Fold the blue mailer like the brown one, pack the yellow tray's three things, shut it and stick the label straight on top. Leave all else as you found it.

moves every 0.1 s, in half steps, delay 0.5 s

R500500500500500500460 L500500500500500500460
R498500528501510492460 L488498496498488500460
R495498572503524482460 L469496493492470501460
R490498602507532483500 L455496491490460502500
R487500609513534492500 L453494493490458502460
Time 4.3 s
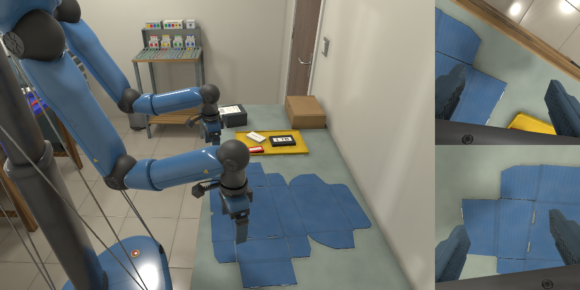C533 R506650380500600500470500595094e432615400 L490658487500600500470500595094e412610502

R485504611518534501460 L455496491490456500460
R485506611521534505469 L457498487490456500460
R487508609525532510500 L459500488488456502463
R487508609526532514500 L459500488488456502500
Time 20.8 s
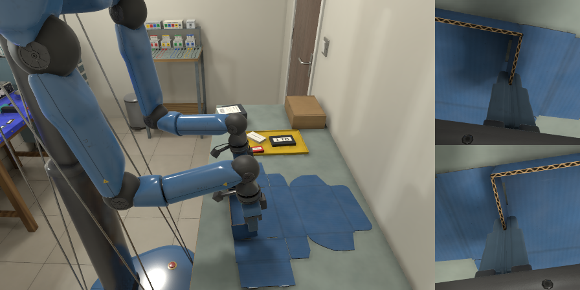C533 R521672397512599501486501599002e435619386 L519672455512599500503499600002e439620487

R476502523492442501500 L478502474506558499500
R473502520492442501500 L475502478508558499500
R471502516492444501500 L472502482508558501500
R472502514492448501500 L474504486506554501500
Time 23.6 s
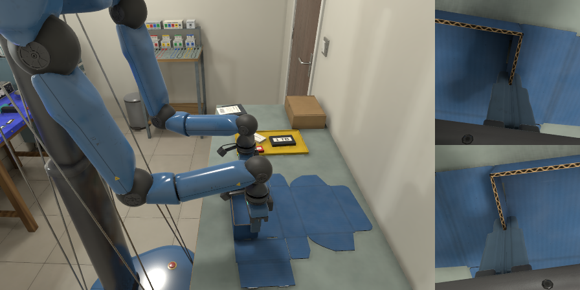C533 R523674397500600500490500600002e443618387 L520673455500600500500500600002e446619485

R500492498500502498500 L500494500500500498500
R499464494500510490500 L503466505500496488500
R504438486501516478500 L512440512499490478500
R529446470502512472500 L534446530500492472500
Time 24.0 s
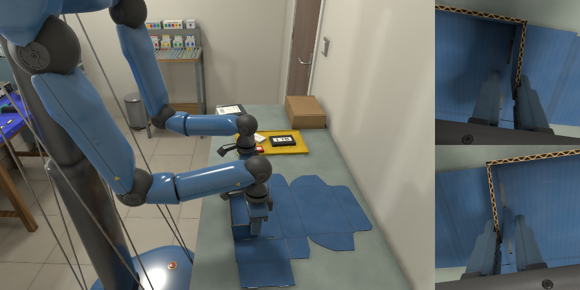C533 R523674397500600500490500600020e443618387 L520674455500600500500500600020e446619485

R556470452501506470500 L557470547501498470500
R576492443498502471500 L576492558502502472500
R586506438498498475500 L584506561504502476500
R587514436497498481500 L583516565503502482500
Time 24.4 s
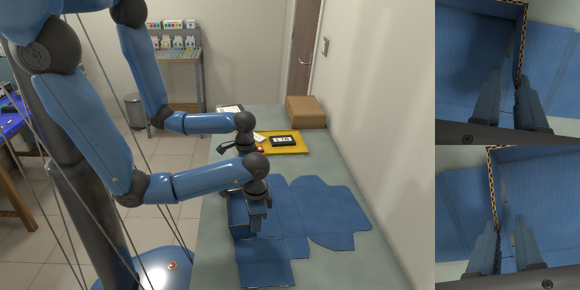C533 R523668396506600500495500600020e441618386 L521669456506600499498501600020e445619485

R578522437496498489500 L575524564504500488500
R567536446497500493500 L562536556505498495500
R555548456496502497500 L552550544505500497500
R538560476 L537562524502500498500
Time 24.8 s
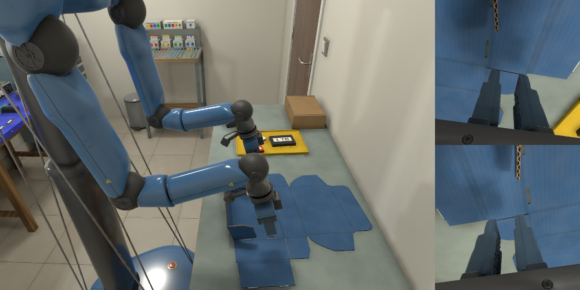C533 R535663386527596500499500600020e440618384 L534663466527596500497501600020e442620487

R521564493 L521564507
R508542499 L510540500
R502514500
L498498500
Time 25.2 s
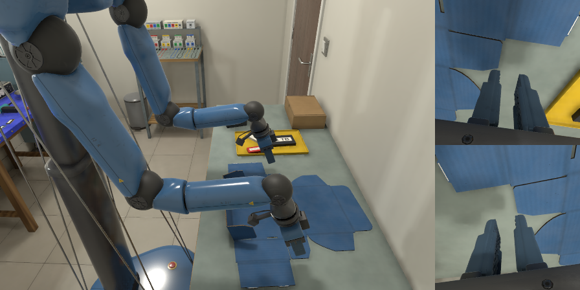C533 R552670374534594499499502600020e451615381 L550670479533594503496498600020e450618488

hold
hold
hold
hold
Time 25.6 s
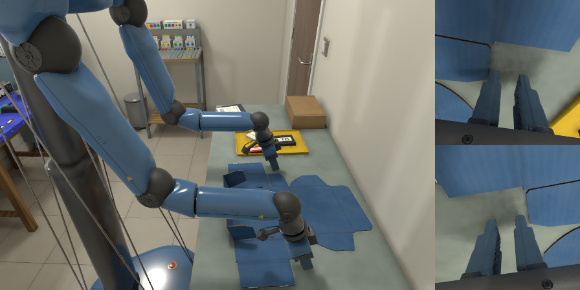C533 R557680371534594498499503600020e458613380 L554680482534594504496498600020e455617488

hold
R498498502
hold
hold
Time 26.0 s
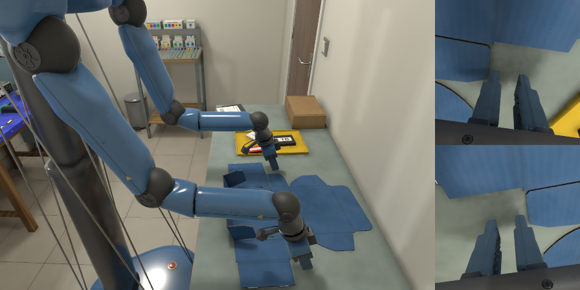C533 R556680371534594498499503600020e458613380 L554680482534594504496498600020e455617488

L500500500
R500506498500500500480 L500506500502500500480
R502514498 L502514500
R502518500 L502516498500500500500
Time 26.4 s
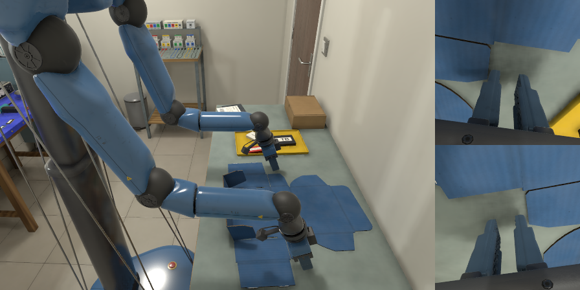C533 R556680372534594498499503600020e458613380 L554680482534594504496498600020e455617488

R502514502 L500512498
R501508508 L499508492
R499502518 L499504482
R500504526 L500504474
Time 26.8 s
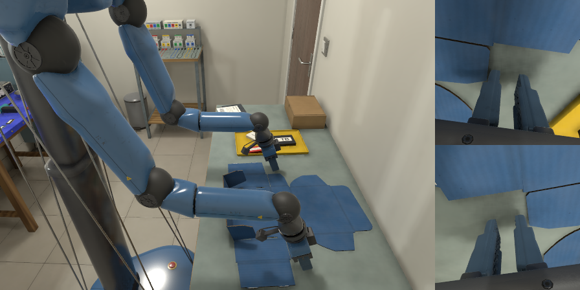C533 R556681371534594498499503600020e458613380 L554681482534594504496497600020e455617488

R500504524 L500504474
R501500520 L501500480
R502496512 L502496486
R502490510 L502490486
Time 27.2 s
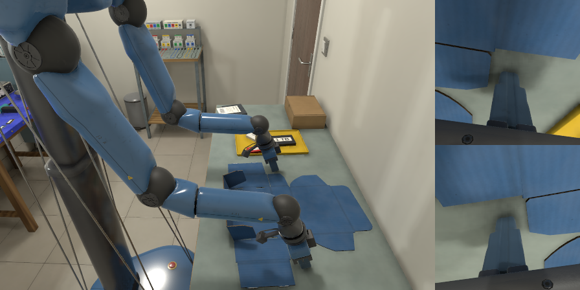C533 R557683372534594498499503600000e459612380 L554683481534594504496497600000e456617488

R500484510 L502482488
R498478512 L500474488
R498468516506498499500 L498466484492502501500
R499462522508498501500 L499462480492502501500
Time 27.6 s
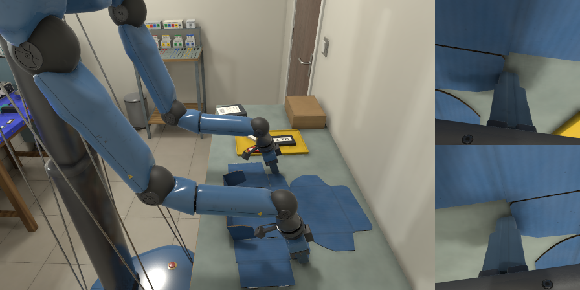C533 R556683376534594496499504600000e458613382 L554683478534594506496495600000e456617487

R498460528508498501500 L500458474492502499500
R498460536508498499500 L502458464492502499500
R499464544510496500500 L501464456490502500500
R500472553512496502500 L502472448488504500500
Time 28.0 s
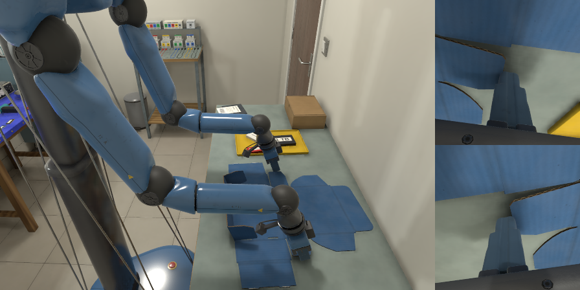C533 R557679376534594496499504600000e458613382 L554679476534594505496496600000e456617487

R499482557512496502500 L503482444490504500500
R501492561512496500500 L503488440490504500500
R500504563512496500500 L503498440488504500500
R501518559510496500500 L503512444488504500500
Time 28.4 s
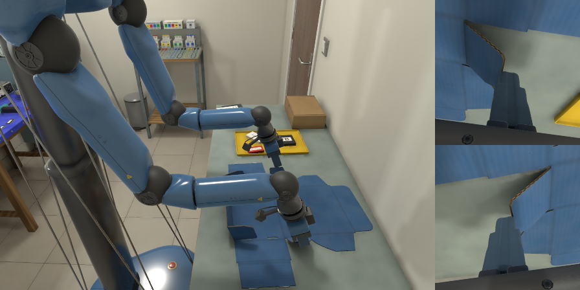C533 R556669382535594501498500600000e456613383 L554669471534594500498500600000e456617486

R500528551508496499500 L502528450492502499500
R498538540 L500538460496502499500
R499544530502500500500 L499544469
R499544522 L499546478498500500500
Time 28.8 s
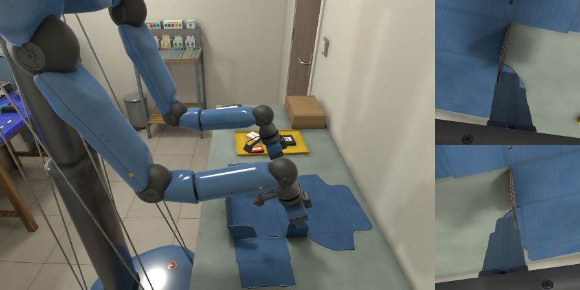C533 R556666394534594510495492600000e456613385 L555666458534594492501508600000e458616484

R500544516 L498546484
R500534510 L500534490
R499516504
R500482490 L498482510
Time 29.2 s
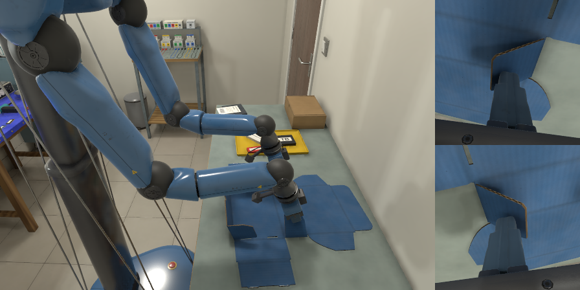C533 R556673405534593515493487599000e457613387 L555673448534593487502513599000e459615482

R500444474 L500446528
R500418458496502499500 L500418542504498501500
R500410449490504500500 L498410550512496500500
R498430459488504500500 L498430542512496500500
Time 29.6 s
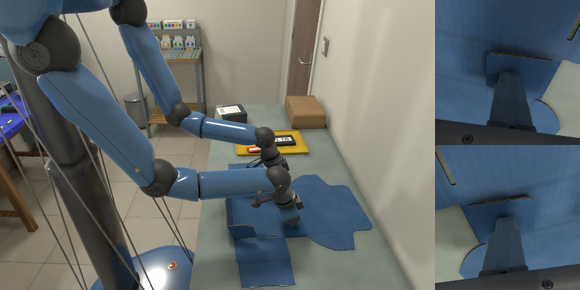C533 R556681408533593515493487599000e458612389 L555681445534593487502514599000e461615480

R501466480 L499468520
L501494506
hold
hold
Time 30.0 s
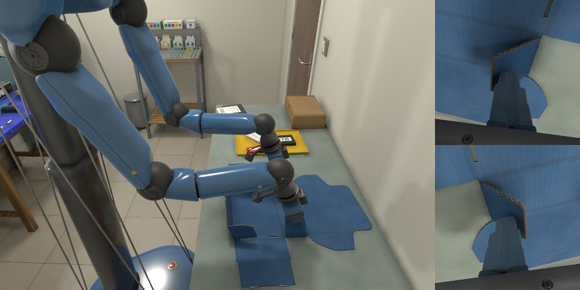C533 R556668401534593512494489599000e457613387 L555668452534593489501511599000e459615482

hold
hold
R479500515493472503540 L502498500500500510540
R461500528487444508540 L506500503501500518540
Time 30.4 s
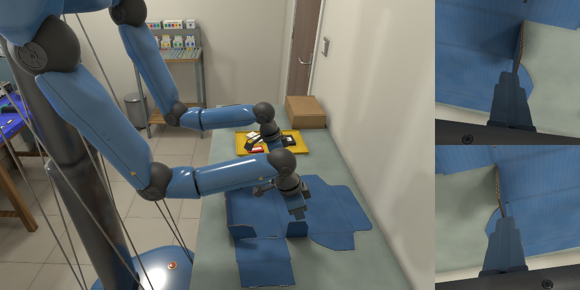C533 R556661397534594508495493600000e457613386 L555662456534594493500507600000e459616483

R455502531486432510540 L508500503501500522540
R455502531486432510540 L508500503500500524540
R455502531486434510540 L508500503500500524540
R455500531486432510540 L505498505501500522540
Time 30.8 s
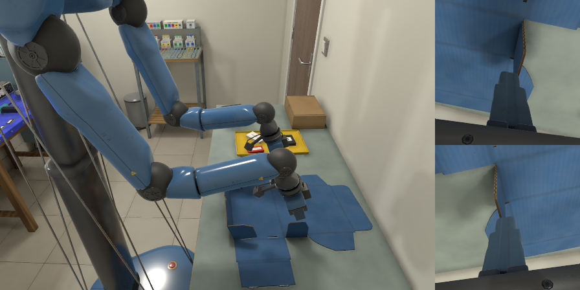C533 R556661397534594508493494600000e457613386 L555662456533594493500507600000e459616483

R455500529486432510540 L505498505501502522537
R455500529484434510532 L506498503501502522500
R455500529485434508500 L506498503501500522500
R455500528487432508500 L508498503501500522500
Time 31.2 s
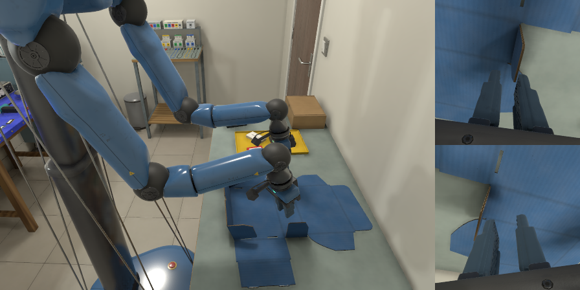C533 R546662404522597512445502584031e454614387 L556662457516598493499507600026e468612481

R455500528486432510500 L508498503501500522500
R460500524486438510500 L506498503501500520500
R476500514491462507500 L502498502500500512500
R491500505 L500498500
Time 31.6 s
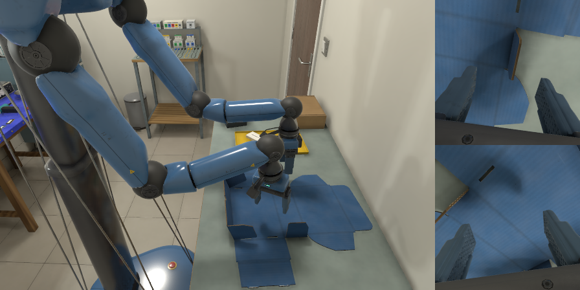C533 R536662411509599508411504546084e453614390 L558662457499600494498506600070e479606480

hold
hold
hold
hold
